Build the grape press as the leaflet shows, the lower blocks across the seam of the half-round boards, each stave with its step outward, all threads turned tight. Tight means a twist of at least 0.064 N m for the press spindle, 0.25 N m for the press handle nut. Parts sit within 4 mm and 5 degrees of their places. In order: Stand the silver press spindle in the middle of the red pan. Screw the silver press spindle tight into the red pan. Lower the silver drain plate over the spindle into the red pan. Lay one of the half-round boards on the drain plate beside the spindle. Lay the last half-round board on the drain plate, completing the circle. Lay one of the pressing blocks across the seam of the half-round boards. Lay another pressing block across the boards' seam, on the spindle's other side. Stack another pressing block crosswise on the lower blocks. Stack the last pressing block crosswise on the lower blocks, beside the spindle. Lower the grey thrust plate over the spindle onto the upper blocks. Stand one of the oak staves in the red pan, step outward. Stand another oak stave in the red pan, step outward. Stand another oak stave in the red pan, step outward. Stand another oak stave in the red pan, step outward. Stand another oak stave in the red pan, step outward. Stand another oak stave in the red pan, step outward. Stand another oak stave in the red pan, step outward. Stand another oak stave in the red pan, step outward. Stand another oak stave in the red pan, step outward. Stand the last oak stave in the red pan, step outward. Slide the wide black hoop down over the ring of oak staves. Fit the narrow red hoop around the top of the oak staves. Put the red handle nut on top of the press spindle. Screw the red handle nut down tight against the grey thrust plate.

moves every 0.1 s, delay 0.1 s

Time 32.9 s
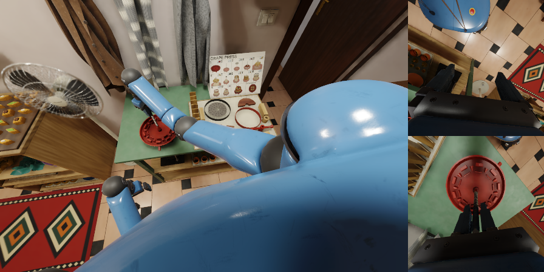C561 R431654371500600501460500408023e490614319 L423694271500600500412500453094e461653202 E472561

R500500500500445500500
R500499500500445500500
R500499500500445500500
R500500500500446500500
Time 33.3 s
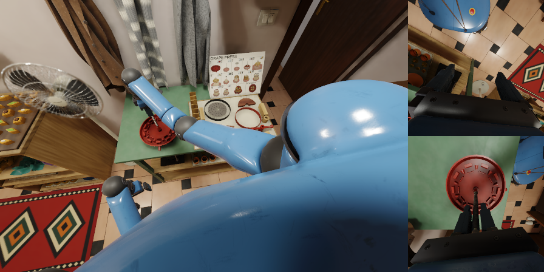C561 R430654371500600500542500409023e489613320 L423694271500600500412500453094e461653202 E472561

R500500500500446500500
R501499499500446500500
R501499499500450500500
R500500500500457500477
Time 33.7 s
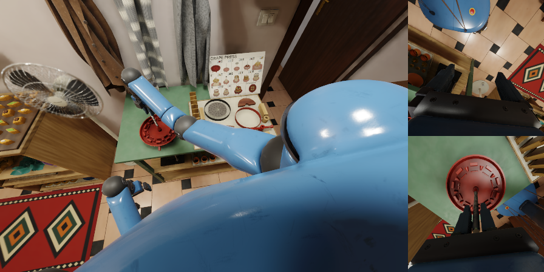C561 R431654371500600499595500470023e489613320 L423694271500600500412500453094e461653202 E472561

R500500500500475500500
R500500500500492500500
hold
hold
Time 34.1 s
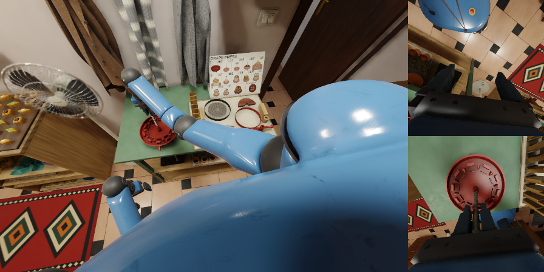C561 R431654371501600499599500511020e489613320 L423694271500600500412500453094e461653202 E472561

hold
R500499500500503500500
R500499500500518500500
R500500500500536500500
